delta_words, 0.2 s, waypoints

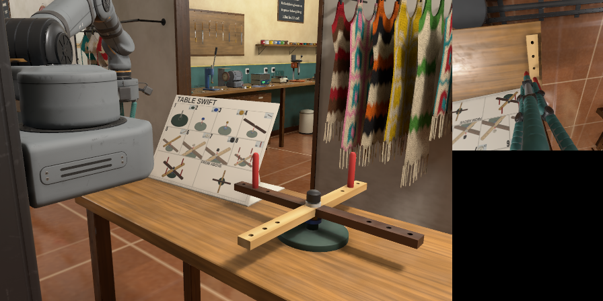R -313 267 1176, -1 100 1, -99 -1 13, 14. Base. Camera 400, 0 24 97, 100 1 0

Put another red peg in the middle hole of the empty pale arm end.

R right 33 up 8 near 43 tipnear 1 ccw 6 close 14
